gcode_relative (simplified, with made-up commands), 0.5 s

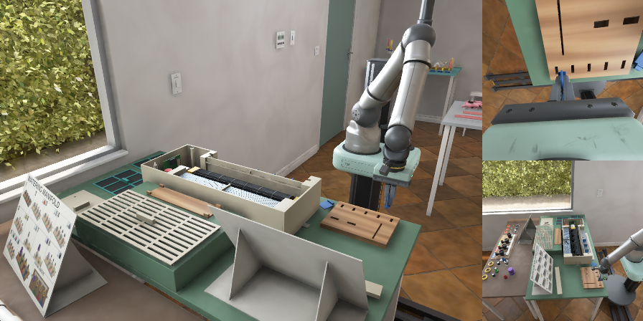R 400 212 82, 0 2 -100, -2 -100 -2, 3. Base. Camera 1522 414 688, -74 -54 -40, -58 82 -2

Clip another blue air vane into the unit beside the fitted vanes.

G91 G1 X10.6 Y-95.5 Z63.9 A0.0 B0.0 C0.0 S0.0
